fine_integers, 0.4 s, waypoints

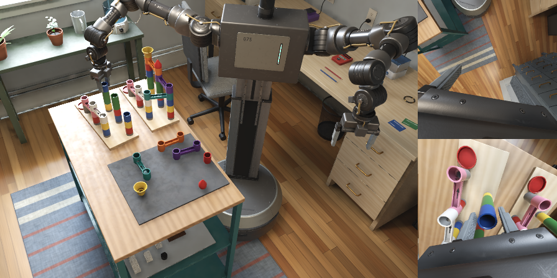R 50 -744 175, 0 0 -100, -95 31 0, 48. L 539 329 419, 1 0 -100, 0 100 0, 110. Base. Camera 1524 -93 1368, -70 -6 -71, -11 99 3
4996,-74360,17509,-18463,25369,-22,4841,53902,32932,41949,49,31319,40,11000,0,0,0

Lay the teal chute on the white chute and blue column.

5924,-73741,22054,-18227,25531,-47,4841,53906,32879,41937,50,31320,61,11000,24,-2,-3
